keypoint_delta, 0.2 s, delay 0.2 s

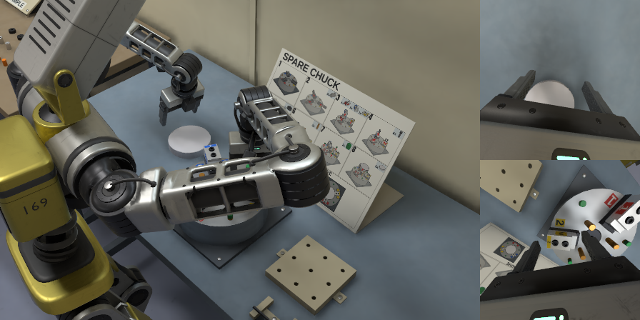R 28 876 889, 1 100 -4, -100 1 -7, 80. L -181 966 1241, -20 93 29, 82 0 57, 92. Base. Camera 1032, 0 68 74, 100 1 0

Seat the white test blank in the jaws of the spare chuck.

R478491584491499415487500575 L500495521417502509532502395 B500500500
